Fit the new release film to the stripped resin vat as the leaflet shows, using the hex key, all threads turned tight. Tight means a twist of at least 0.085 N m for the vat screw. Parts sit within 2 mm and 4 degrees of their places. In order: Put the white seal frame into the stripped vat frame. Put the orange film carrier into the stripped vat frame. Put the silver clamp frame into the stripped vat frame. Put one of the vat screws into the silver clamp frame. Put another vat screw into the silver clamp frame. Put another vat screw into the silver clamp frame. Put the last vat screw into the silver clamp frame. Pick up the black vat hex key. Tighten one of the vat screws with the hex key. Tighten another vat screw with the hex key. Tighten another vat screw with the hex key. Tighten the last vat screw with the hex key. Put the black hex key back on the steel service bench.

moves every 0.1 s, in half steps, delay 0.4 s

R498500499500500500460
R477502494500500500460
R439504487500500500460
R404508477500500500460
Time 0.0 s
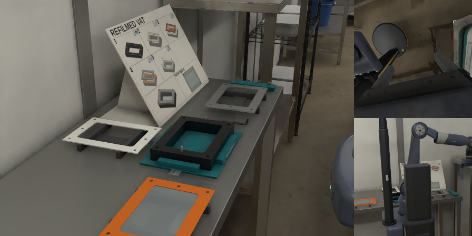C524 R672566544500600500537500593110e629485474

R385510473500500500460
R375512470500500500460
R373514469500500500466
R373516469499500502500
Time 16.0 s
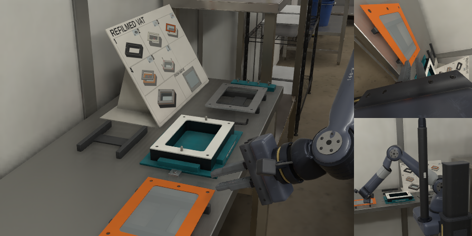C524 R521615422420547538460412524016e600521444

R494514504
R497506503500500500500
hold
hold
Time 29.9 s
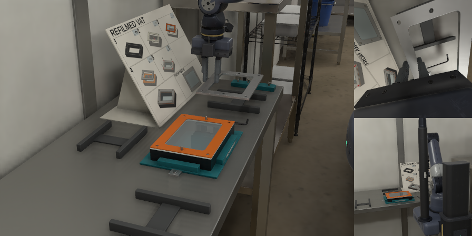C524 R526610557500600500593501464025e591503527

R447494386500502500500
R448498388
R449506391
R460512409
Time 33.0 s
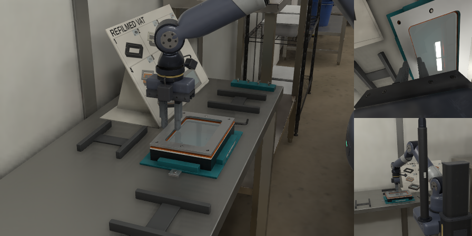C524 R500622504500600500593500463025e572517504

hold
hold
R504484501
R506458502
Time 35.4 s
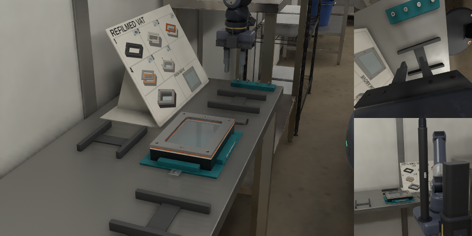C524 R554611592499600500592500460036e604502544

R514524521
R507516511
R504508506
hold
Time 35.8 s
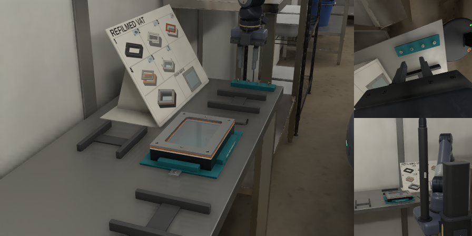C524 R565616609499600499592500460036e606507554

hold
hold
hold
hold
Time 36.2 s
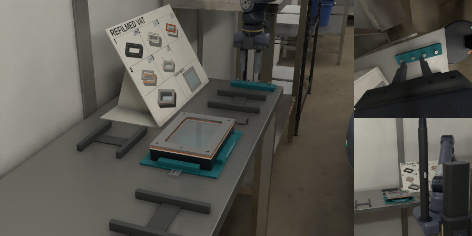C524 R566619611500600500592500460036e606509556

R499498496
hold
R499500497
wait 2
R500518500500502500487
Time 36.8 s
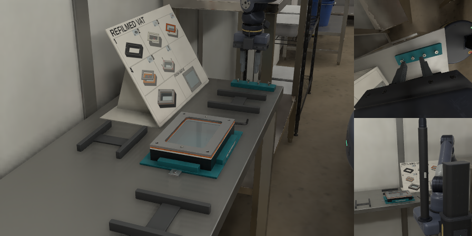C524 R565619610500600500592500460036e606509555

R500536500
R500538500500500500500
R500528500
R501514498
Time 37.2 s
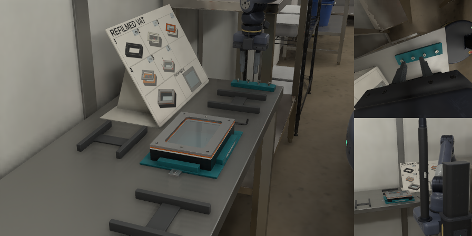C524 R565622610500600500591500459030e605509556

R501504498
hold
hold
R503498499500500500478
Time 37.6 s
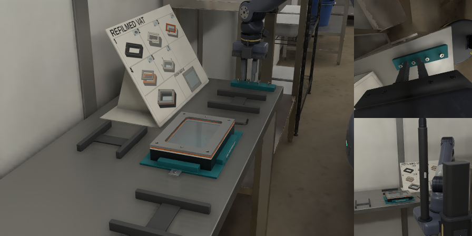C524 R565627610500600500591500459023e603512558

hold
hold
R500498500
hold
hold
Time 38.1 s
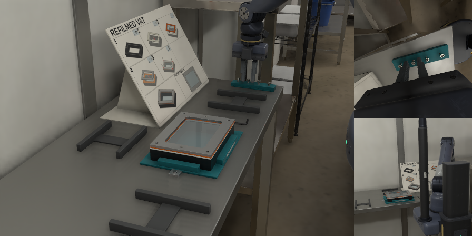C524 R565627610500600500591500459016e603512558

R501494498
R501478498
R500458494
R486446472500498500500
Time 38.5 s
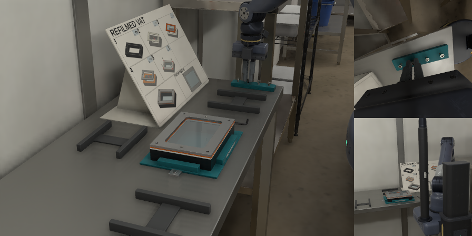C524 R565627610500600500591500459009e603513558

R470446444500494500500
R456458416500490500500
R446472400500486500500
R442480395500482500500
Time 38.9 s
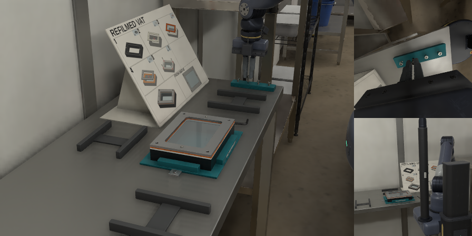C524 R564621609500600500591500459009e605508554

R441482390498480499500
R442486393498480499500
R440488392500480500500
R439488392499478502500
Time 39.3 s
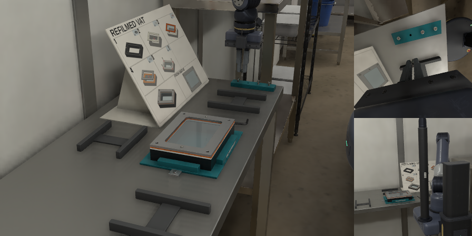C524 R552612588500600501595500470009e602502542

R439490390497476501500
R440492392498476499500
R440492392500476500500
R440494392499476502500
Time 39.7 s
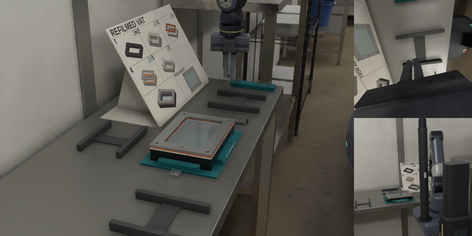C524 R540610567500600501599500483009e598500530

R440494392497476501500
R442494395498476499500
R440494392500476500500
R440498392499478502500
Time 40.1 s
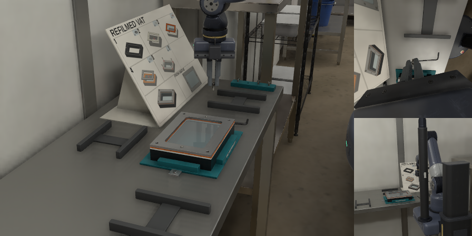C524 R526608543500600501600500501009e592501520

R440498392497478501500
R440500392498480499500
R440504394500482500500
R443508397499484502500
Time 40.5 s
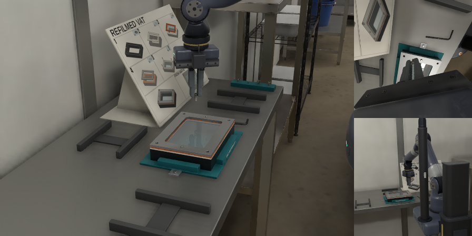C524 R511608517500600501598500521009e584505510

R449510405499486502500
R463514431497490501500
R480518464
R492514485
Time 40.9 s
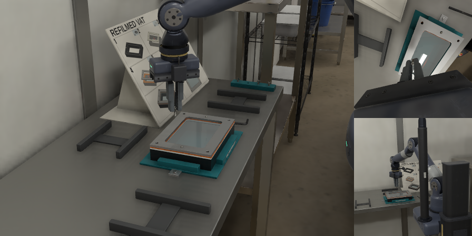C524 R498609494501600501594499535009e575514499

R497508491
hold
R502500501
hold
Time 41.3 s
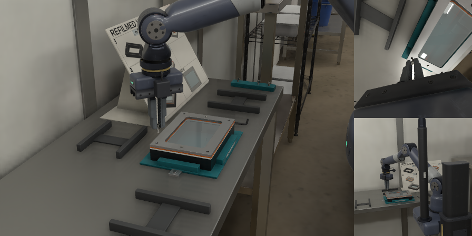C524 R492612483500600500592500539009e570521494

hold
hold
hold
R503496503
R505496504
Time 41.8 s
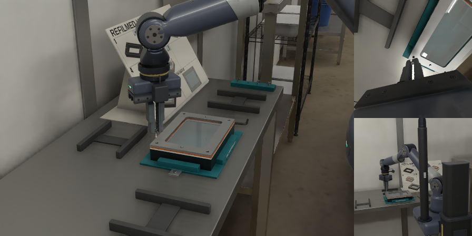C524 R491613483500600500592500539009e570522494

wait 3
R502510501
R503520499
R504522499
R504516501
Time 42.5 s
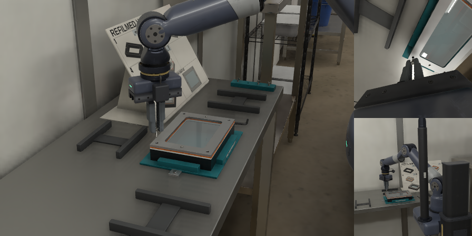C524 R492613483500600500592500539009e570521494

hold
R501500503
hold
hold
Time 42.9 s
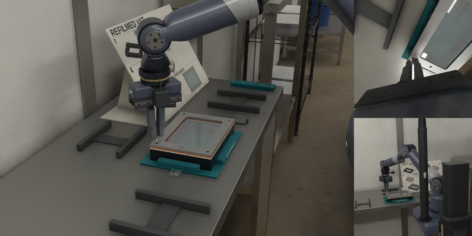C524 R492617483500600500592500539009e569523493

R502506501
R502516501
R502512501
hold
hold
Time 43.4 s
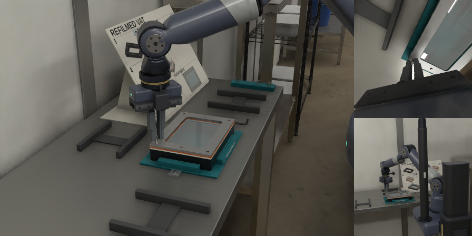C524 R492619483500600500592500539009e568524493

R504500501500500500514
hold
hold
hold
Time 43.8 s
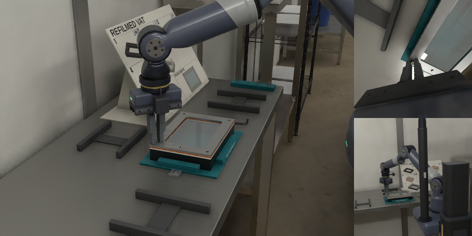C524 R492620483500600500592500539009e568524493

R503482503
R503454503
R516442528500502500500
R536456571500508500500
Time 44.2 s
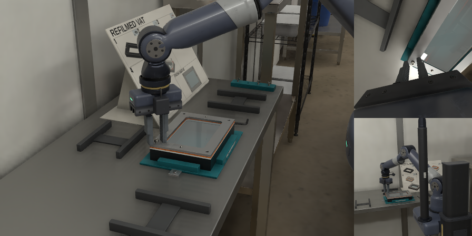C524 R492620483500600500592500539023e568524493

R552472605500512500500
R559482616500516500500
R560488618500520500500
R558492618500522500500
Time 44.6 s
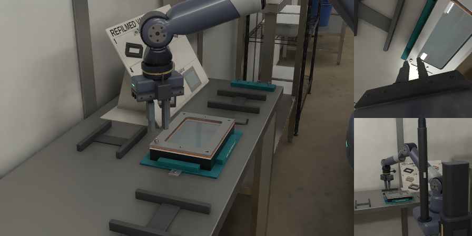C524 R497611493500600500594500535023e573517497

R560494620502522501500
R560496618502522501500
R562498619501524498500
R560500618501526498500
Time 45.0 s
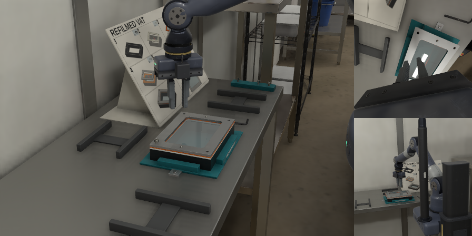C524 R508608515500600500597500523023e582507509

R560502620500526500500
R558502618502526501500
R558502618502526501500
R560504618501526498500
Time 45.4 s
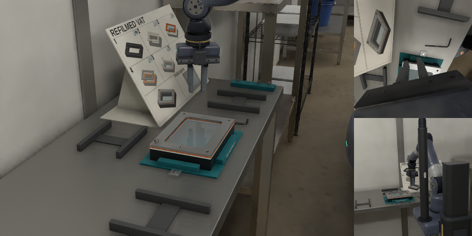C524 R521608541500600500600500505023e589503521

R560506618501524498500
R558506618502522501500
R558508618502522501500
R558512618500522500500
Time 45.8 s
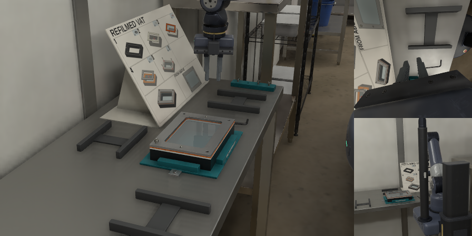C524 R535609571500600500598500482023e595502532

R557516615500520500500
R556518613503516499500
R545520588503512499500
R528526555
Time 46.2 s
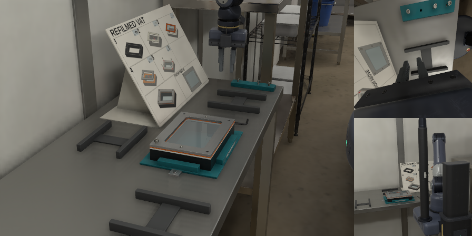C524 R546611593500600500595500468023e599506545

R514524528
R508516513
R504506506
hold
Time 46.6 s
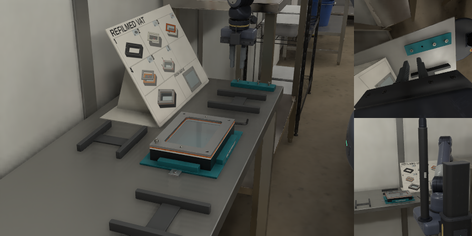C524 R556617613500600500592500460023e601512556

hold
hold
hold
hold
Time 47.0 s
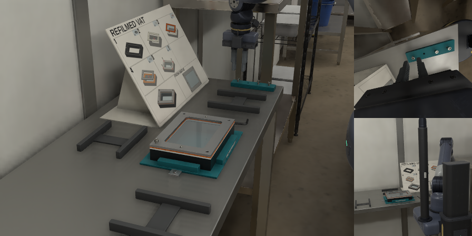C524 R557619614500600500592500460023e601514558

R499500496
hold
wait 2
R502518501
R502536501
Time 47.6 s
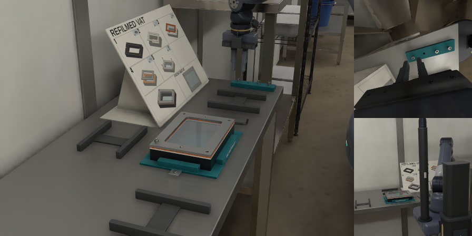C524 R557619614500600500592500460023e601513558

R500538500
R501528498
R501514498
hold
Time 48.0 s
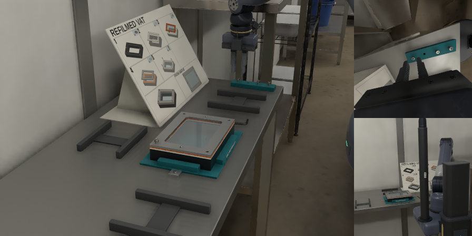C524 R557623614500600500592500460023e600515559

hold
R503498499500500500478
hold
hold
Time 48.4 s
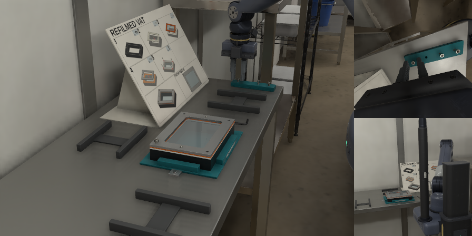C524 R557627614500600500592500460023e599517560

hold
R500496500
R500478500
R500458494
R496444467
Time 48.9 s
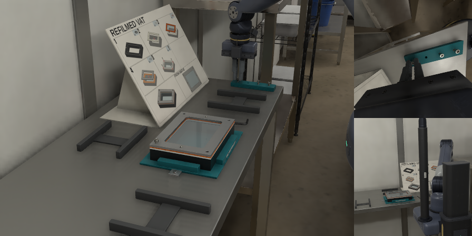C524 R557627614500600500592500460009e599517560

R487446437500496500500
R480456407500490500500
R475470389500486500500
R473480382498484499500
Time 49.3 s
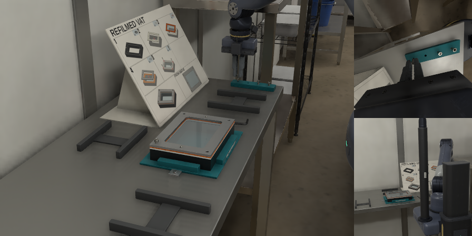C524 R556621613500600500592500460009e601513556

R472484379498482499500
R471486377498482499500
R472488379499480502500
R472490379499480502500
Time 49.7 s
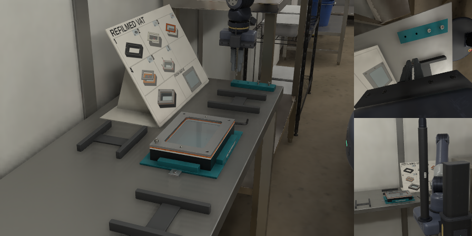C524 R550612589500600501595500469009e601503542

R470490379498478499500
R470492379498478499500
R472494379498478499500
R472492379497478501500
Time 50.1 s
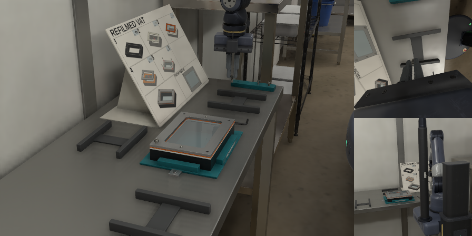C524 R544610562500600501599501483009e601497529

R471494381497478501500
R471494381500478500500
R472496379500478500500
R471498381497480501500
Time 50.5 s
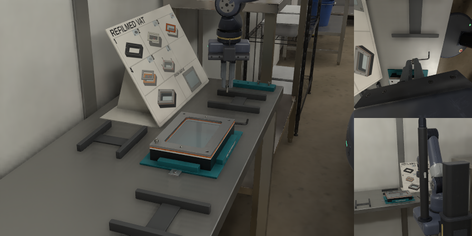C524 R538608539500600501600500498009e600495517

R471498381497480501500
R469500381498482499500
R471504381498484499500
R473508384497484501500
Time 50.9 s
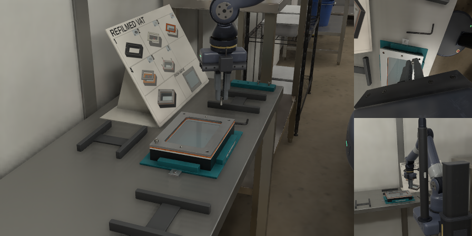C524 R531607513500600501599500515009e597496506

R475510395499486502500
R482516427
R490520461498498499500
R495516482
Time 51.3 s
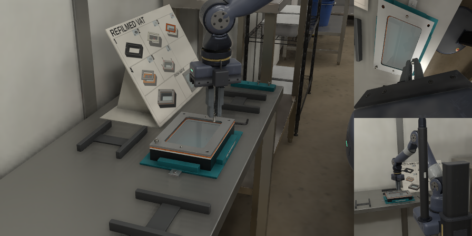C524 R524608486500600501596500528009e592500495

R499508491
R501502496
hold
hold
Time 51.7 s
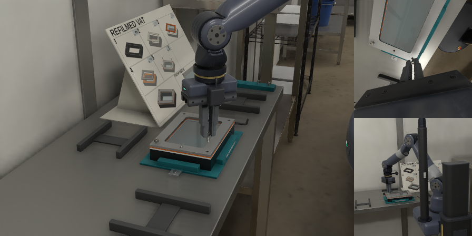C524 R520612472500600500595500533009e587504489

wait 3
R503500505
hold
R503498503
hold
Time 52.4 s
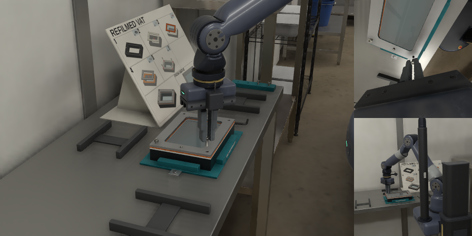C524 R520613471500600500595500533009e587504489

hold
R504510501
R504520501
R502520501
R502514501
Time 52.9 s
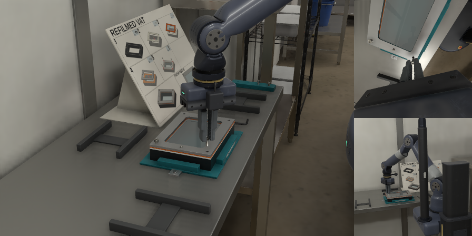C524 R520613471500600500595500533009e587504489

R502508501
hold
hold
hold
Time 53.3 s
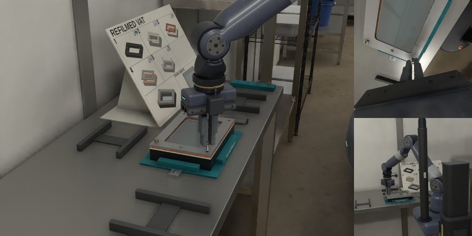C524 R521617471500600500595500533009e586505489

R501508503
R502516501
R502512501
hold
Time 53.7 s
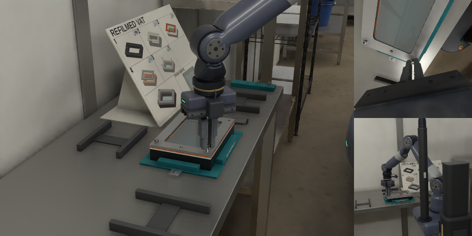C524 R521618471500600500595500533009e585506488

hold
R501502503499500502514
hold
hold
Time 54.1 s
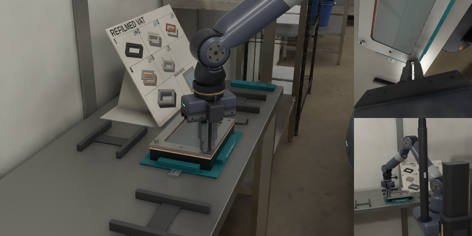C524 R521620471500600500595500533009e584507488

hold
R504482501
R503456503
R513446530500502500500
R530456575500506500500
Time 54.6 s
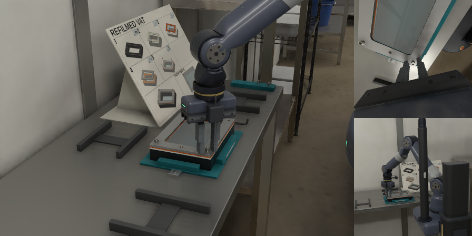C524 R521620471500600500595500533023e584507488

R541472606500512500500
R547482620500516500500
R548490623501518498500
R548492623501520498500
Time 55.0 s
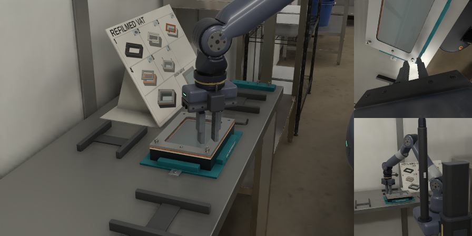C524 R522612476500600500595500531023e591501493

R548496623502520501500
R550498624502522501500
R550500626501522498500
R548502625501522498500
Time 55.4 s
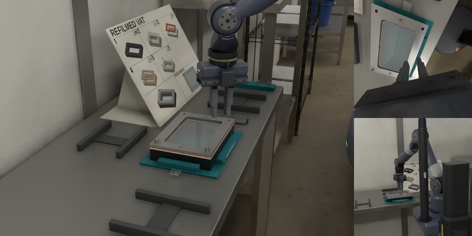C524 R534608505500600499598500518023e599494505

R548504625502524501500
R548504625502524501500
R548502625502524501500
R548504625503524499500
